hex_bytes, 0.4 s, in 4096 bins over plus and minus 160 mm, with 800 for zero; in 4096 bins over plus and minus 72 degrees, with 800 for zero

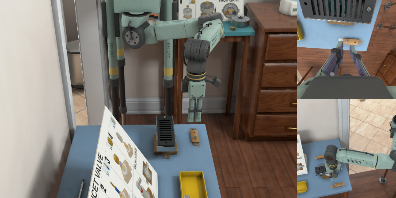R 147 741 1151, -1 100 0, -7 0 100, 19. Base. Camera 1674, -1 51 86, 100 1 0

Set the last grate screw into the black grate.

7B27CD9DD7F47F93DBD86800800800
